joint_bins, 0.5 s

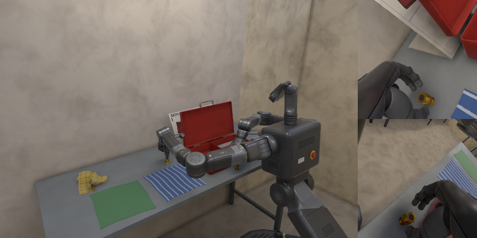R joints 92 3 -83 115 86 -61 3, 235 162 57, 0 0 -100, -33 95 0, 38, tips 15 20 124, 24 73 126, 6 73 125, -10 40 66, -21 39 60. L joints 69 74 -50 82 96 -67 -26, 530 472 55, 0 -1 -100, -88 47 0, 38, tips 15 -20 124, 24 -73 125, 6 -73 125, -10 -41 66, -21 -39 60. Torso joints 206. Base. Camera -646 1130 782, 79 -50 -34, -54 -84 -1

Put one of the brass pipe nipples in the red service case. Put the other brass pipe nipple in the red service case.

124 129 123 129 122 131 127 101 128 128 128 128 128 128 128 128 128 128 128 128 128 128 128 123 128 127 127 129 134 126 101 128 128 128 128 128 128 128 128 128 128 128 128 128 128 128 128 128 128 128
